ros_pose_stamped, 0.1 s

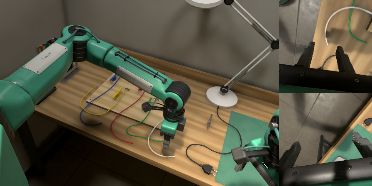R 634 -9 1069, 0 0 -100, 3 100 0, 110. L 577 298 906, 1 0 -100, 65 76 0, 46. Camera 256 -170 1581, 30 71 -64, 94 -34 6
right_pose: {position: {x: 0.6336, y: -0.0085, z: 1.0687}, orientation: {x: -0.016, y: -1.000, z: 0.002, w: 0.002}}
right_gripper: {position: 0.1100}
left_pose: {position: {x: 0.5771, y: 0.2985, z: 0.9059}, orientation: {x: 0.345, y: 0.939, z: -0.001, w: 0.004}}
left_gripper: {position: 0.0457}

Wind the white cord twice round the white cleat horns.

right_pose: {position: {x: 0.6337, y: -0.0087, z: 1.0686}, orientation: {x: -0.016, y: -1.000, z: 0.002, w: 0.002}}
left_pose: {position: {x: 0.5772, y: 0.2985, z: 0.9054}, orientation: {x: 0.345, y: 0.939, z: -0.001, w: 0.004}}
